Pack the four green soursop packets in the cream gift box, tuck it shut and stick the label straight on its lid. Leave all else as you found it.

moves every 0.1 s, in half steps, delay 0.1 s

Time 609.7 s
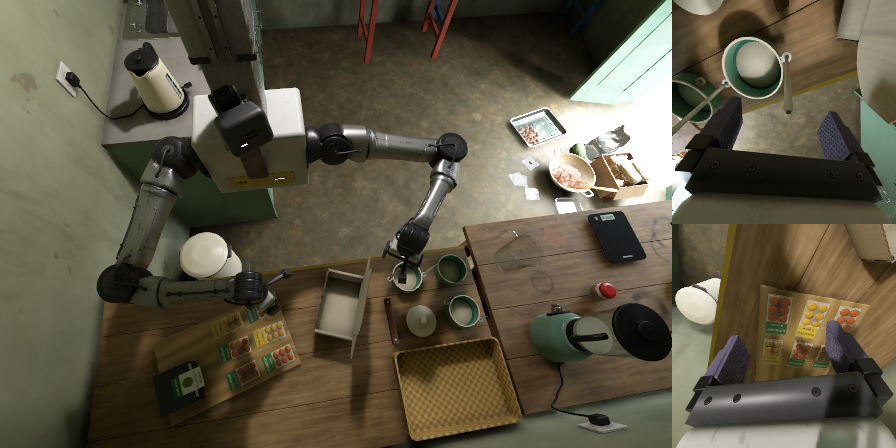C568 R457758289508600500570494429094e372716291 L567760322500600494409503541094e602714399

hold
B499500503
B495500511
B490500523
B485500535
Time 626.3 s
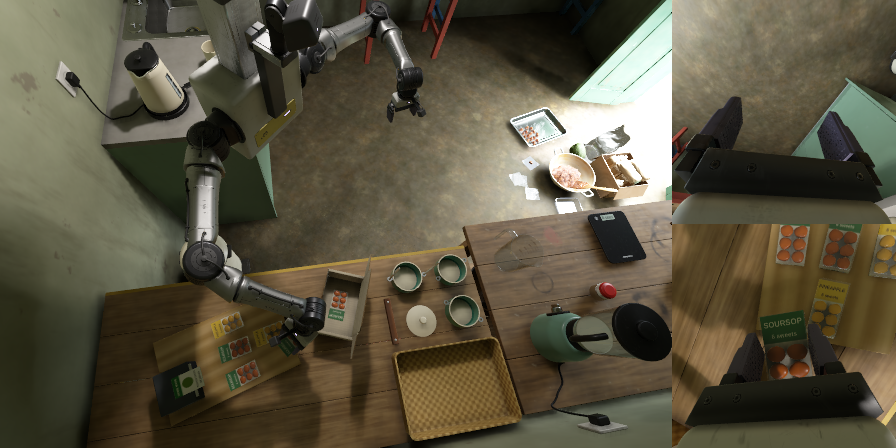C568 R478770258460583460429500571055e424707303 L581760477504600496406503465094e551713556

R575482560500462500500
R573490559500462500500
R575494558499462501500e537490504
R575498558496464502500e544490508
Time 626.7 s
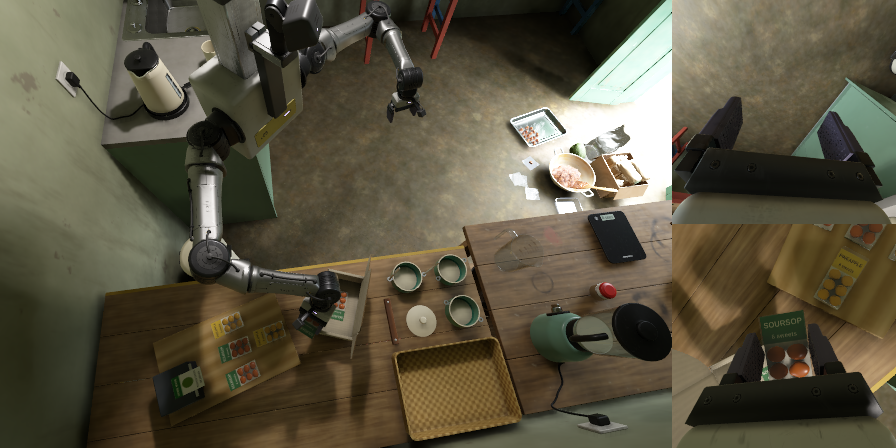C568 R494767271473583450412500548055e428705304 L581760477504600496406503465094e551713556

R576504556496464502500e546496509
R567514551497468503500
R554518542497476500500
R529514524499486499500
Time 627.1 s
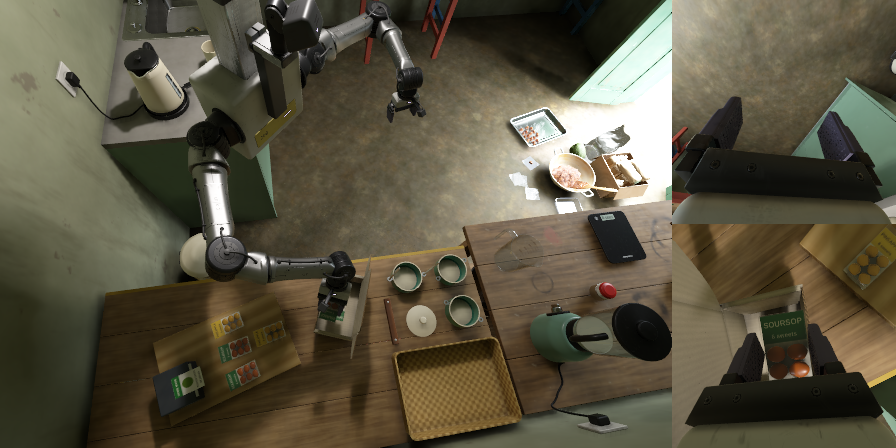C568 R510769283485580443403500524055e438704306 L581760477504600496406503465094e551714556

hold
R500500500
hold
hold
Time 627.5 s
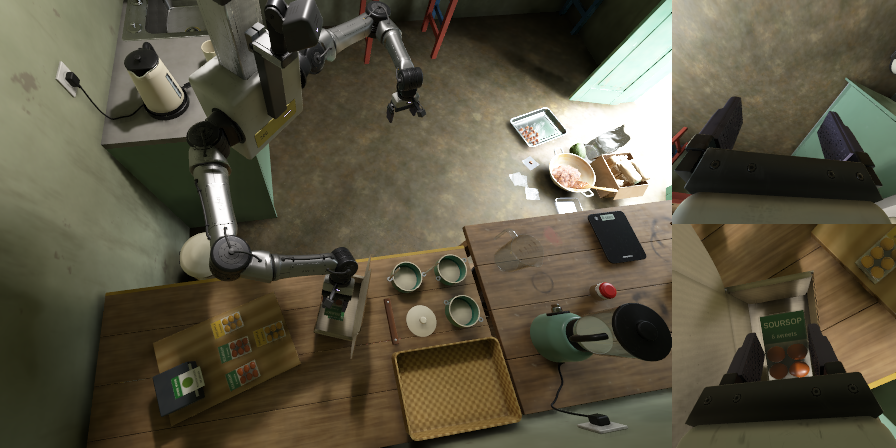C568 R512770285488580442402500520055e441705306 L581760477504600496406503465094e551714556

hold
hold
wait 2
R514534497
R524568495
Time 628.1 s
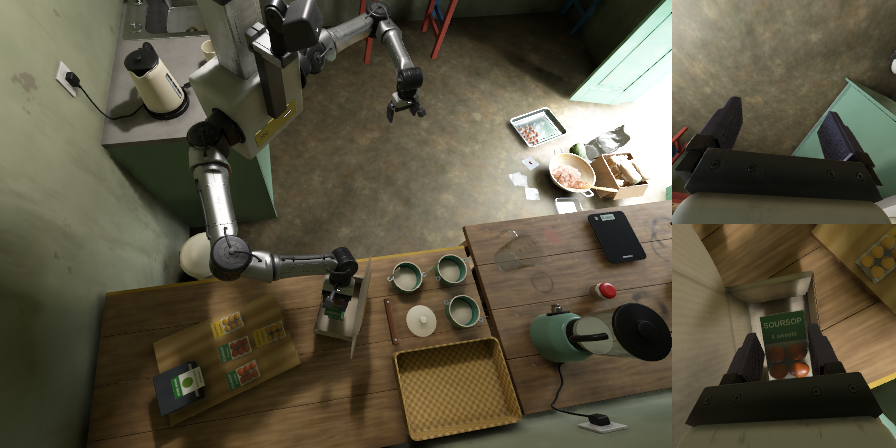C568 R512770285488580442402500520055e441705306 L581760477504600496406503465094e551714556

R518584498
R507580501
R500564500
R499542499500500500512e513516507
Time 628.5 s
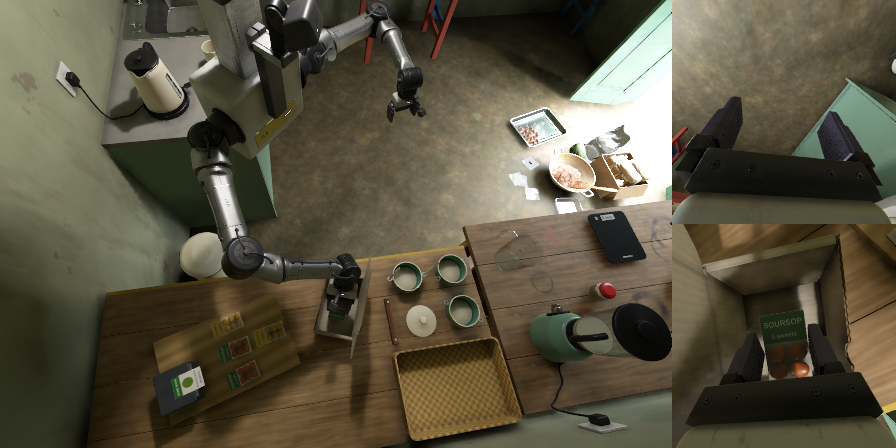C568 R516786284488580442402500521055e447714309 L581760477504600496406503465094e551714556

R500518500e506504503
hold
R499500499
hold
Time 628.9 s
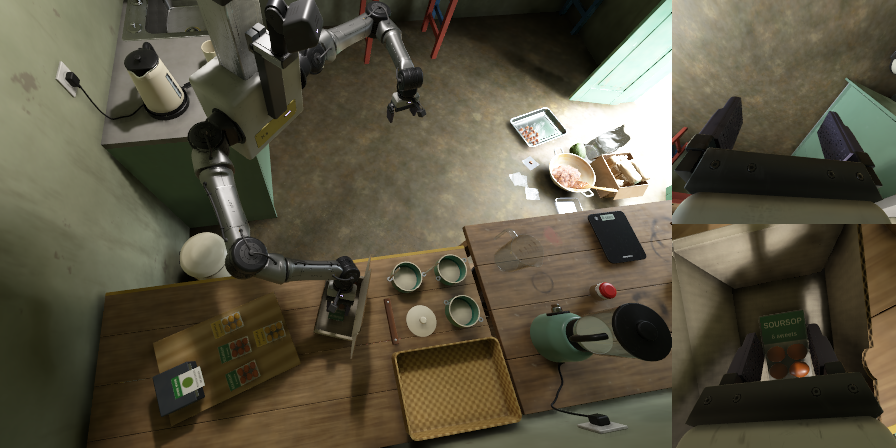C568 R516791284488580442402500521055e448717310 L581760477504600496406503465094e551714556

hold
hold
hold
R500456500
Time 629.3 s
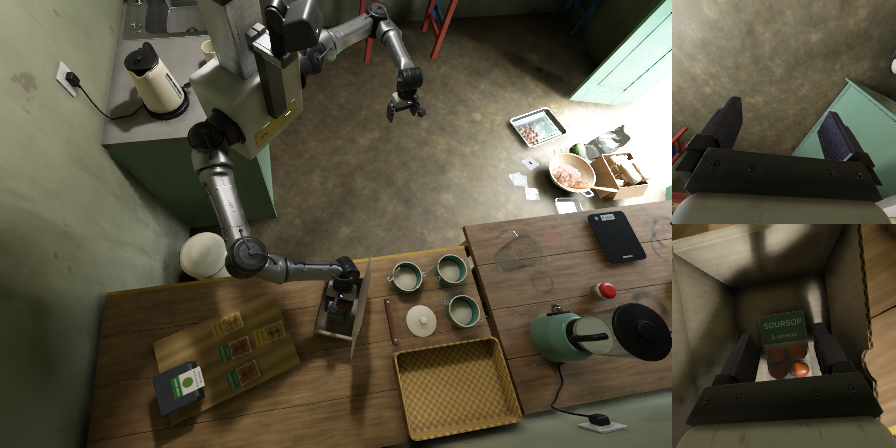C568 R515792284488580442402500521067e448717310 L581760477504600496406503465094e551714556

R499412499500500500506
R493396493
R480410490500502500500e467448486
R460444485501514501500
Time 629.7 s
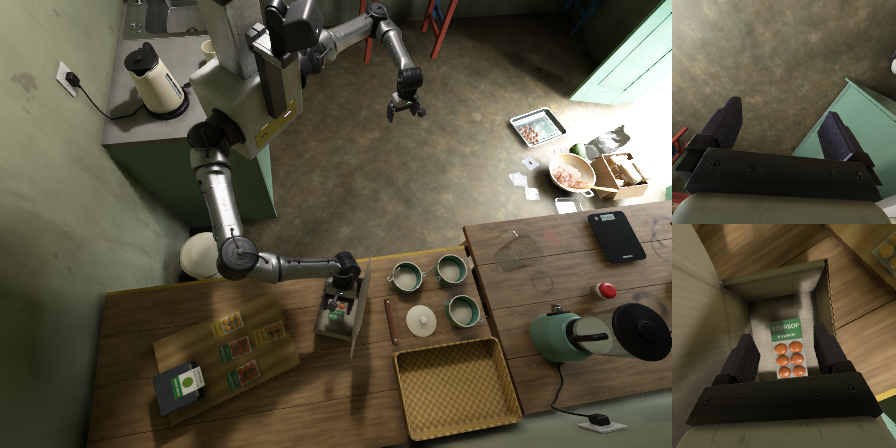C568 R514774283488580442402500521067e444709307 L581760477504600496406503465094e551714556

R440478477503526500500
R424496471504534498500
R414500467504536498500
R411504464504536498500
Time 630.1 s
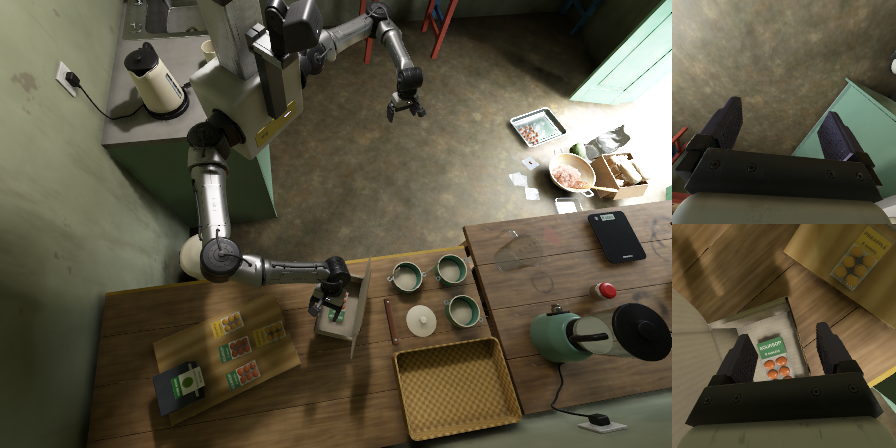C568 R500769278477582447408500540073e435705305 L581760477504600496406503465094e551714556

R414508464504536498500e442500493
R415508465503536500500e454498493
R416508467500536503500
R418510468500536503500
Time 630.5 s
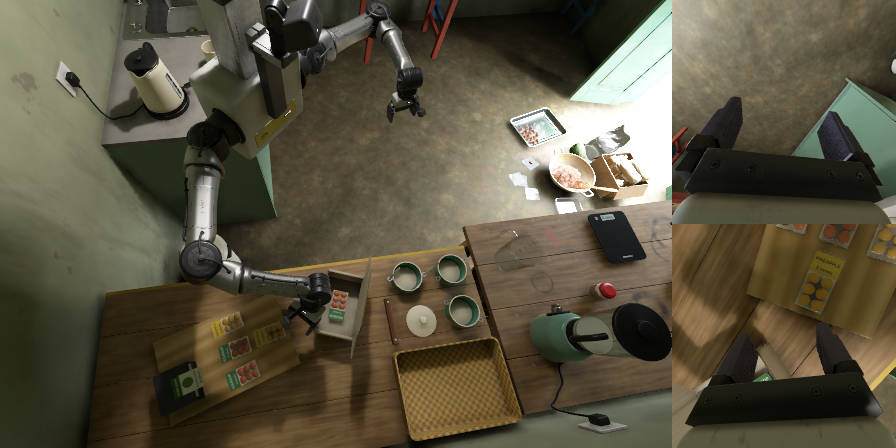C568 R483770271467583456420500560073e422705303 L581760477504600496406503465094e551714556

R418510468500536503500
R415512471499534504500
R412510471496534504500
R408510473496536504500
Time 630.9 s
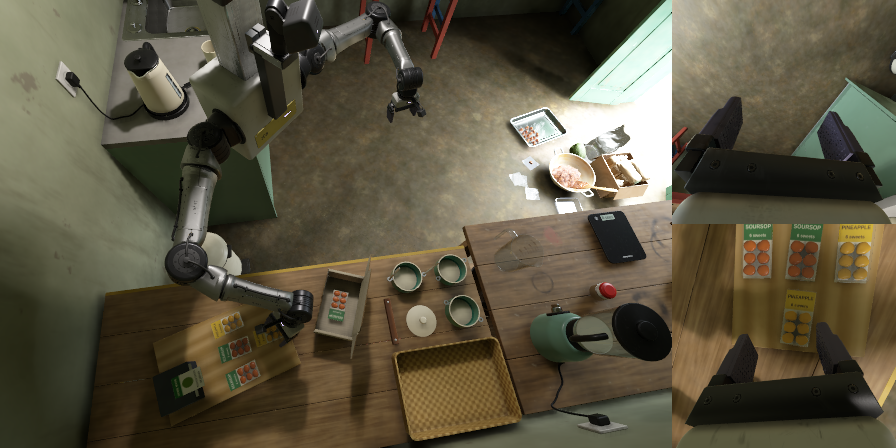C568 R463773263453582467442499581073e413707303 L581760477504600496406503465094e551714556

R407512474496536504500
R411510476495532506500e465500503
R417508475497528506500
R415510471499516504500
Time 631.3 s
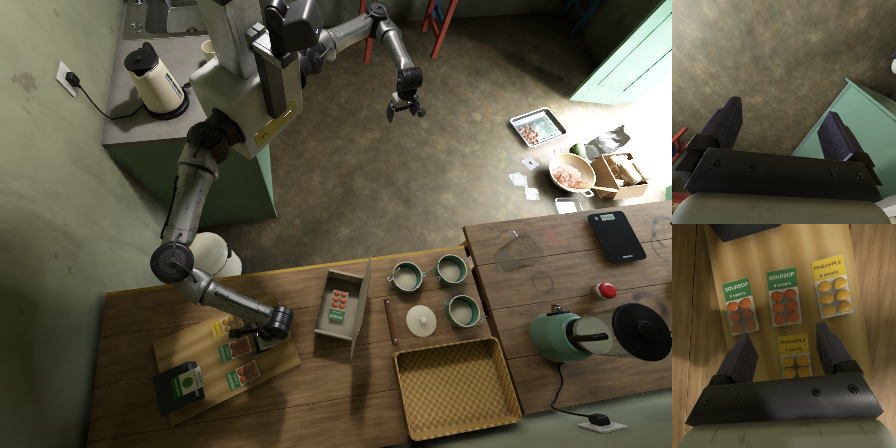C568 R445775258444579477462500592073e403708303 L581760477504600496406503465094e551714556

R414510470499506501500
R442504480
hold
R503500500
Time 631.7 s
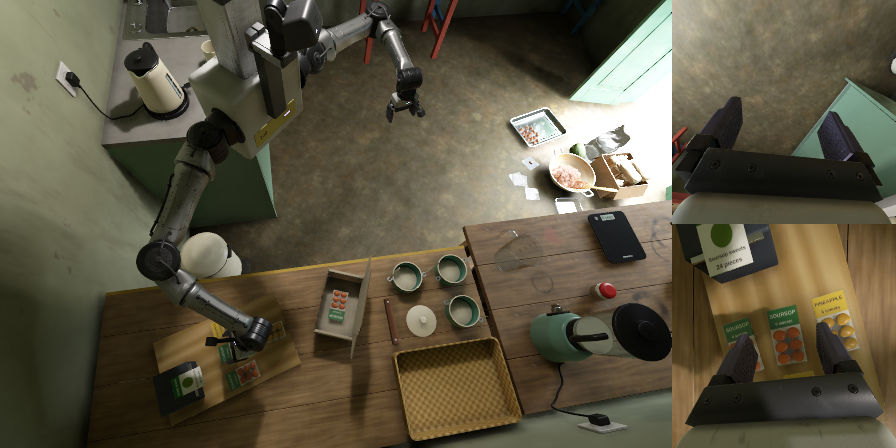C568 R428777252441578481470500595073e395708305 L580760477504600496406502465094e551714556

hold
hold
hold
hold
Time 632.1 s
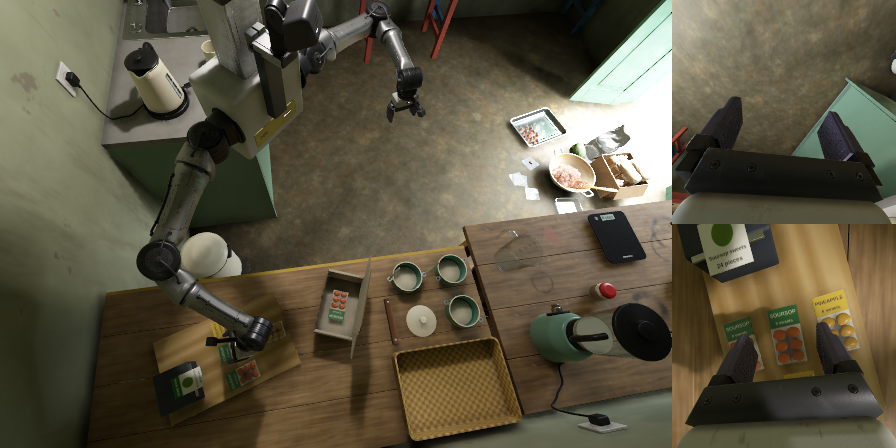C568 R429777253441578481469500595073e394708305 L581760477504600496406503465094e551714556

R503500500
hold
hold
R487528493500496500500
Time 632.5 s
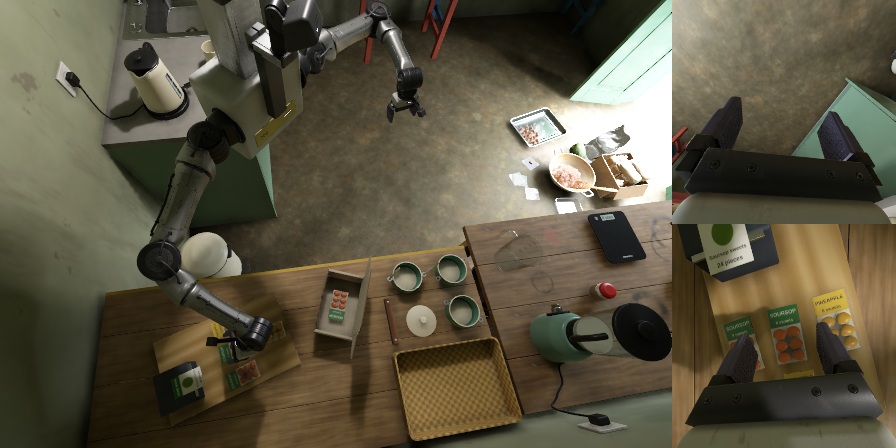C568 R429777252441578481469500595073e395708305 L581760477504600496406503465094e551714556

R474556490500492500500
R473564491500492500500
R478554494500494500497
R488542495
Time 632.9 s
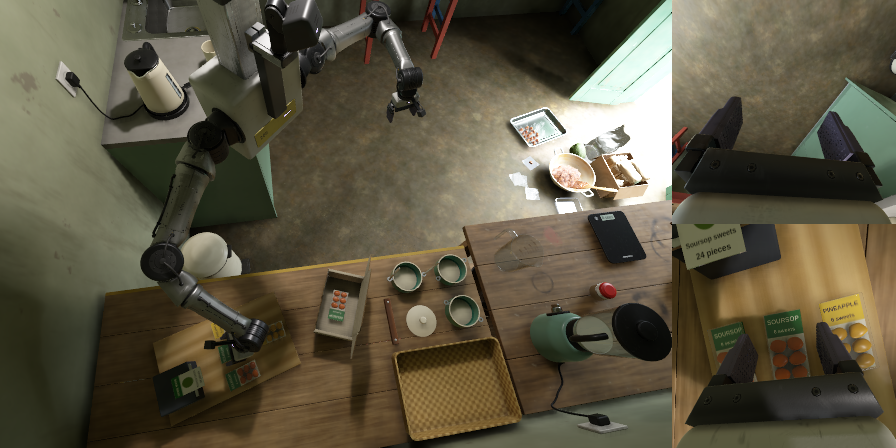C568 R424787251442578478465500594073e394712305 L581760477504600496406503465094e551714556

R496530496
R499516499
R497506500500500500497
hold
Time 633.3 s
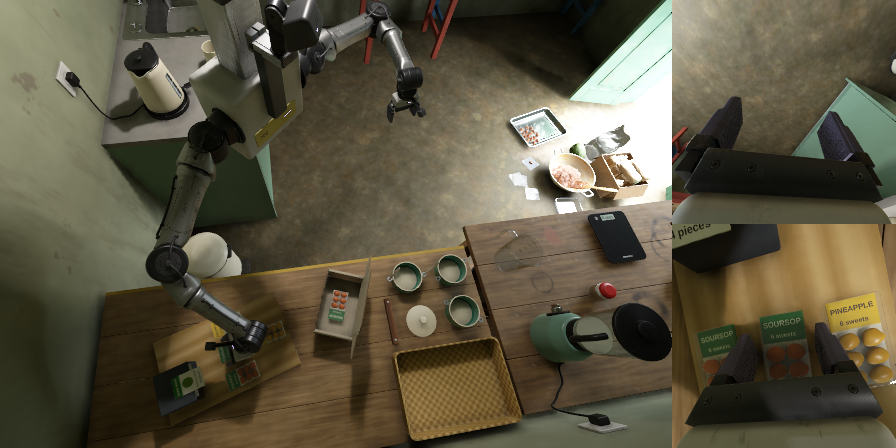C568 R423793250442578478464500593070e396714305 L581760477504600496406503465094e551714556

R499500499500500500497
hold
R501500501500500500497
hold
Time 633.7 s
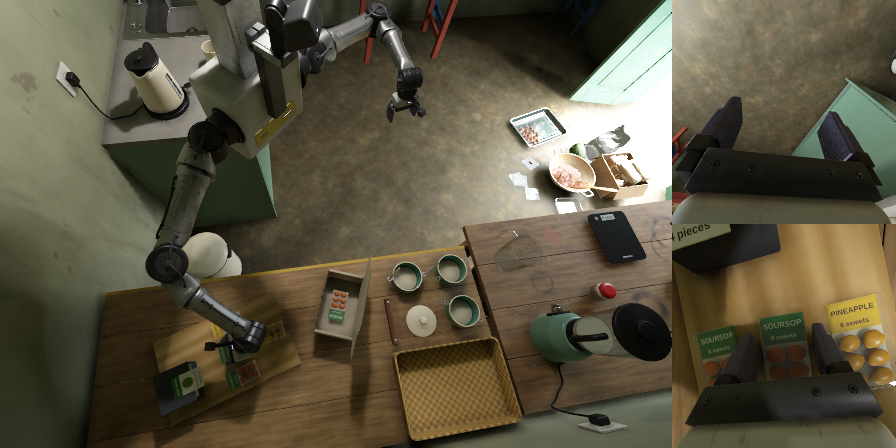C568 R423793250442578478464500593061e396715305 L581760477504600496406503465094e551714556

R500500500500500500497
hold
R500500500500500500497
R500500500
